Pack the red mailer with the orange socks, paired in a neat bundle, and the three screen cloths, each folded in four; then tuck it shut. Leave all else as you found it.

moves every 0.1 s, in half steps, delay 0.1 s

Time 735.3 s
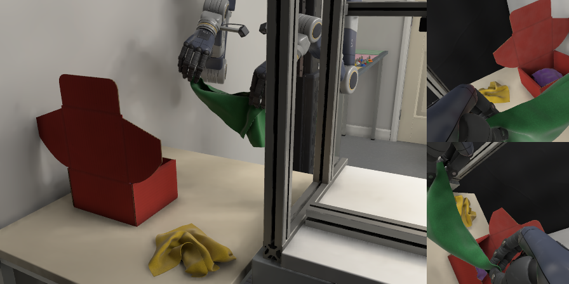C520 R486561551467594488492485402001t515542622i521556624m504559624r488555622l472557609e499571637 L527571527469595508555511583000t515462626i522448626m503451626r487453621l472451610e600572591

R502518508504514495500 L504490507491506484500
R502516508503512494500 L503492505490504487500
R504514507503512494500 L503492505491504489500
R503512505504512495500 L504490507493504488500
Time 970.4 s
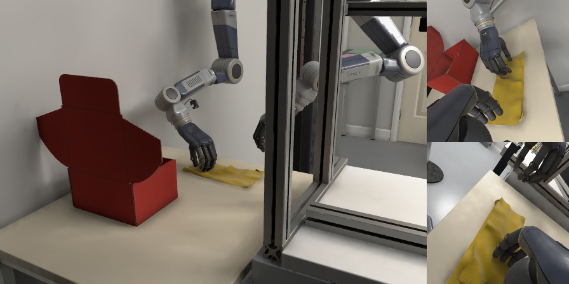C520 R489633566502600498582497443038t515521624i521573625m504574625r488570622l472573610e511572637 L542611549500600500600500496039t515480624i521426625m504426625r487425622l472424609e640558571

R506506499t500508499i500497500m500497500r500498500l500498500
R506504499i500498500
R507502501499500498500
R507504501498500497500t500503500i500498500m500498500r500498500l500497500
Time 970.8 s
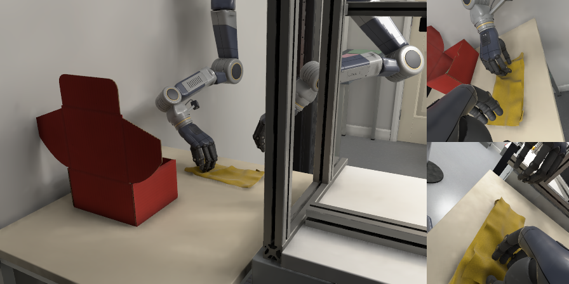C520 R490633566502600498582497443025t515530623i521568625m504571625r488568622l472570610e511572637 L541611549500600500600500496039t515480624i521426625m504426625r487425622l472424609e640558571

R505504502i500497500m500497500r500497500
R504504500t501503500l500497500
R504504500499500498500t500501500m500498500r500498500l500498500
R506504499t500498502i500497501m500496501r500496500l500496500
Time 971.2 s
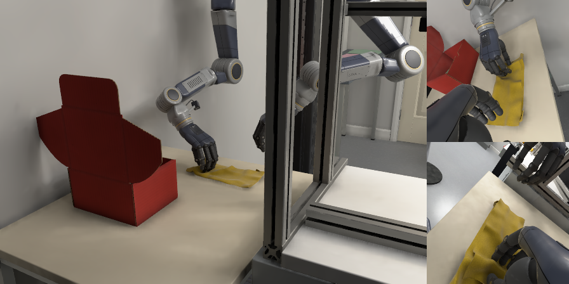C520 R491633565503600497582496443019t515533623i521566625m504568625r488565622l472567610e511572637 L541611549500600500600500496039t515480624i521426625m504426625r487425622l472424609e640558571

R505504502499500498500t500499502m500491501r500495500l501495500
R505504502498500497500i500496500m500495500
R504506500t500502501i500494500m500494500r500495500l500495500
R506506499498500497500t500504500i500494500m500495500
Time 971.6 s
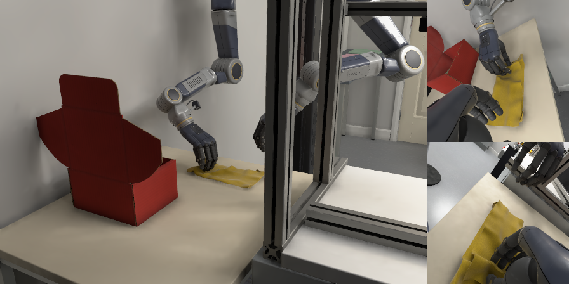C520 R491633565505600496582494443015t515532624i521562625m504561626r488560622l473562610e511572637 L542611549500600500600500496039t515480624i521426625m504426625r487425622l472424609e640558571

R507506501498500497500t500505500i500495500m500495500r500494500l500494500
R505508502497500495500t500505500i500494500m500494500r500494500l500494500
R505506502497500495500t500504500i500494500m500494500r500494500l500494499
R504506503t500504500i500493499m500494499r500494500l500494499
